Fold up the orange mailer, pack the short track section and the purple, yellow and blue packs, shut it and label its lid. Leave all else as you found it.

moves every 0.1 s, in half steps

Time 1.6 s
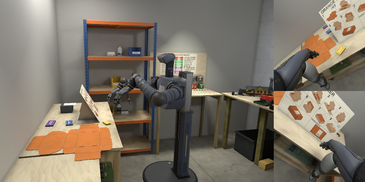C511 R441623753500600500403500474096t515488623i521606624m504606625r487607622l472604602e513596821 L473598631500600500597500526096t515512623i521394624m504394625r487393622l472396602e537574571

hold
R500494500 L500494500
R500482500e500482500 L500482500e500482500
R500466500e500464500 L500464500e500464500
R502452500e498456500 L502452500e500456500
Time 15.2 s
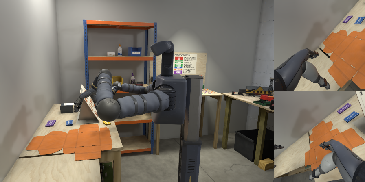C511 R440589599509525404413550505096t515488623i521606624m504606625r487607622l472604602e524585687 L433579524500600500600500494096t515512623i521394624m504394625r487393622l472396602e474556447

R480426440405524441500e480518487
R471426456404524433500e480518487
R461430472403524427500e479518485
R449442488402522419500e479518483
R439458502403520413500e477520482
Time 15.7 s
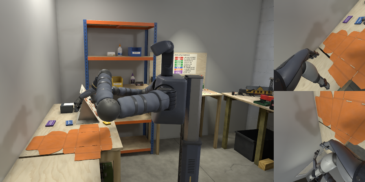C511 R428567591472442423459579455096t515488623i521606624m504606625r487607622l472604602e518590683 L433579524500600500600500494096t515512623i521394624m504394625r487393622l472396602e474556447

R433478511404518406500e477518482
R430502516403516402500e477516482
R430528516405514400500e477516482
R433552513409512399500
R443570509411514399500
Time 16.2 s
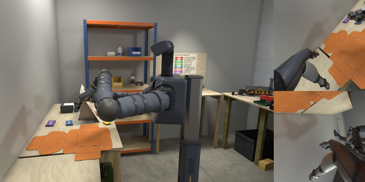C511 R406574597410460485505525403096t515488623i521606624m504606625r487607622l472604602e511594678 L433579524500600500600500494096t515512623i521394624m504394625r487393622l472396602e474556447

R454584502414516399500
R465588498421516401500
R477582496428520408500
R487572496437524413500
R496558501446524420500e471476497
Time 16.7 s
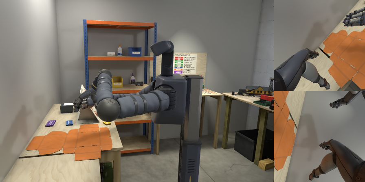C511 R399600598410544504476461411096t515488623i521606624m504606625r487607622l472604602e504596673 L433579524500600500600500494096t515512623i521394624m504394625r487393622l472396602e474556447

R505544503455526426500e472468501
R513534506462528431500e474468500
R521528503469528436500e476468500
R527522504474526441500e478468500
R531516501479524449500e482472501
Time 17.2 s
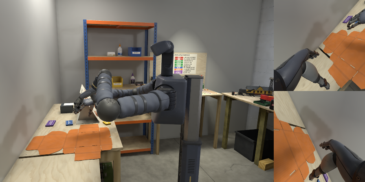C511 R405610599453589501431465436096t515488623i521606624m504606625r487607622l472604602e497587673 L433579524500600500600500494096t515512623i521394624m504394625r487393622l472396602e474556447

R531514501484520454500e484474501
R531508501487518460500e486476498
R529506501490516465500e490480500
R526504500493514471500e492484501
R520502501494510479500e492486499
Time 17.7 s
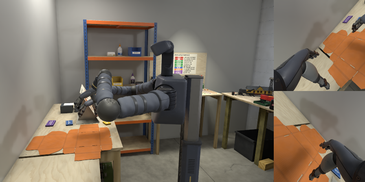C511 R414613599485599496414485451096t515488623i521606624m504606625r487607622l472604602e494581673 L433579524500600500600500494096t515512623i521394624m504394625r487393622l472396602e474556447

R514500500497506484500
R508500501498504490500
hold
hold
hold
Lt514491502i501494498m500497500
